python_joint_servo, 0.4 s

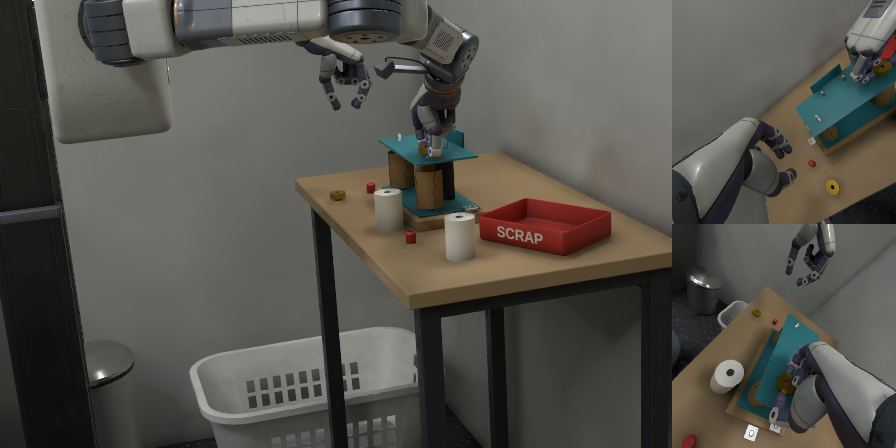R joints 94 33 -111 88 -57 43 131, 549 -52 116, 0 0 -100, 6 100 0, 15, tips 17 25 106, 17 66 108, 6 43 74, -10 40 66, -21 39 59. L joints 108 56 -115 134 52 -70 87, 470 185 181, 0 0 -100, -100 1 0, 21, tips 14 -29 124, 23 -65 125, 6 -65 125, -10 -40 66, -22 -39 60. Torso joints 698. Base. Camera -4 -1795 540, 21 94 -28, 97 -24 -8
right.servo_j([1.638, 0.570, -1.932, 1.541, -1.001, 0.746, 2.293])
right.gripper.move(0.015)
right.move_thumb(0.017, 0.025, 0.106)
right.move_index(0.017, 0.066, 0.108)
right.move_middle(0.006, 0.043, 0.074)
right.move_ring(-0.010, 0.040, 0.066)
right.move_little(-0.021, 0.039, 0.059)
left.servo_j([1.888, 0.975, -2.013, 2.332, 0.904, -1.213, 1.514])
left.gripper.move(0.021)
left.move_thumb(0.014, -0.029, 0.124)
left.move_index(0.023, -0.065, 0.125)
left.move_middle(0.006, -0.065, 0.125)
left.move_ring(-0.010, -0.040, 0.066)
left.move_little(-0.022, -0.039, 0.060)
torso.move(0.698)
base.move(0.000, 0.000, 0.000)

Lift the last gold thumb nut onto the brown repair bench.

right.servo_j([1.521, 0.359, -1.767, 1.148, -0.865, 1.365, 1.493])
right.gripper.move(0.000)
right.move_thumb(0.017, 0.031, 0.104)
right.move_index(0.018, 0.059, 0.105)
right.move_middle(0.006, 0.043, 0.069)
right.move_ring(-0.010, 0.040, 0.061)
right.move_little(-0.020, 0.039, 0.055)
left.servo_j([1.888, 0.977, -2.013, 2.333, 0.904, -1.212, 1.514])
left.gripper.move(0.022)
left.move_thumb(0.015, -0.029, 0.124)
left.move_index(0.023, -0.066, 0.125)
left.move_middle(0.006, -0.066, 0.125)
left.move_little(-0.021, -0.039, 0.060)
